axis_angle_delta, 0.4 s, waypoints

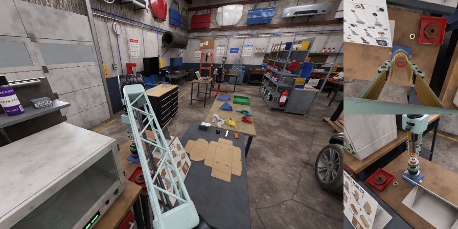R 766 -676 267, -1 0 -100, 0 100 0, 41. Camera 17 125 989, 36 -83 -43, -92 -40 0

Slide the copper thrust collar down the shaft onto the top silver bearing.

position: 0.1 0.0 -1.1; rotation: -0.34 -0.94 -0.01 0.9; gripper: 2.8
